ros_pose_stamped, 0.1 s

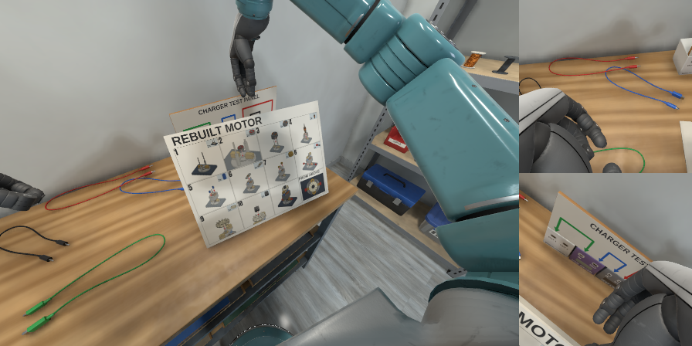R 569 -165 320, -35 -2 -94, 93 6 -35, 23, tips 15 28 125, 21 66 125, 4 66 125. L 412 201 267, -7 -58 -81, -76 -50 42, 11, tips 18 -28 106, 18 -66 108, 6 -43 75. Base. Head -22 45. Camera 160 -30 472, 66 -26 -71, -37 -93 0
right_pose: {position: {x: 0.5689, y: -0.1647, z: 0.3201}, orientation: {x: -0.672, y: -0.719, z: 0.128, w: 0.124}}
right_gripper: {position: 0.0228}
right_thumb: {thumb_x: 0.0150, thumb_y: 0.0278, thumb_z: 0.1246}
right_index: {index_x: 0.0211, index_y: 0.0656, index_z: 0.1253}
right_middle: {middle_x: 0.0042, middle_y: 0.0655, middle_z: 0.1250}
left_pose: {position: {x: 0.4118, y: 0.2008, z: 0.2671}, orientation: {x: 0.861, y: -0.406, z: 0.097, w: 0.290}}
left_gripper: {position: 0.0110}
left_thumb: {thumb_x: 0.0178, thumb_y: -0.0283, thumb_z: 0.1060}
left_index: {index_x: 0.0176, index_y: -0.0655, index_z: 0.1077}
left_middle: {middle_x: 0.0063, middle_y: -0.0431, middle_z: 0.0745}
base: {forward: 0.0000, left: 0.0000, turn_left: 0.000}
head: {pan: -0.382, tilt: 0.785}

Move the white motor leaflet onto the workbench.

right_pose: {position: {x: 0.5594, y: -0.1614, z: 0.2921}, orientation: {x: -0.660, y: -0.713, z: 0.170, w: 0.163}}
right_gripper: {position: 0.0223}
right_thumb: {thumb_x: 0.0152, thumb_y: 0.0278, thumb_z: 0.1246}
right_index: {index_x: 0.0210, index_y: 0.0658, index_z: 0.1250}
right_middle: {middle_x: 0.0042, middle_y: 0.0655, middle_z: 0.1252}
left_pose: {position: {x: 0.4120, y: 0.2009, z: 0.2668}, orientation: {x: 0.861, y: -0.406, z: 0.097, w: 0.290}}
left_gripper: {position: 0.0109}
left_thumb: {thumb_x: 0.0180, thumb_y: -0.0285, thumb_z: 0.1063}
left_index: {index_x: 0.0176, index_y: -0.0657, index_z: 0.1077}
left_middle: {middle_x: 0.0063, middle_y: -0.0431, middle_z: 0.0746}
head: {pan: -0.381, tilt: 0.785}
